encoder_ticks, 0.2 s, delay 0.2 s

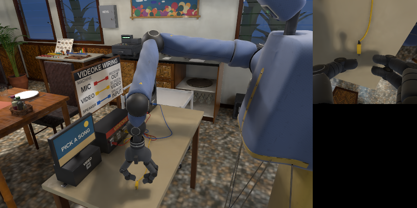R joints 101 -5 -113 99 -62 6 6, 604 259 63, 0 5 -100, -99 -13 -1, 31, tips 0 -28 159, 15 26 160, -15 26 160. Torso joints 680. Base. Camera 351 916 747, 22 -88 -42, -97 -23 -3
3195,1991,767,3173,1338,2118,2115,31,0,-28,159,15,26,160,-15,26,160,680,0,0,2048

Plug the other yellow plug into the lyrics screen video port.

3188,2000,767,3150,1323,2182,2086,55,0,-40,167,15,43,172,-15,43,172,679,0,0,2048
